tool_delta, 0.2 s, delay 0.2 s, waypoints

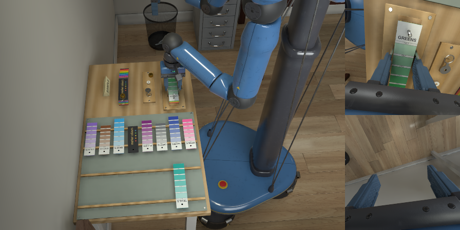R -89 1028 1543, 0 100 0, -6 0 -100, 94. L -9 1088 1065, 0 100 -1, -100 0 -7, 43. Base. Camera 1121, -1 77 64, 100 1 0

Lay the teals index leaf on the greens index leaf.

R500500501 L500500480 B500500500
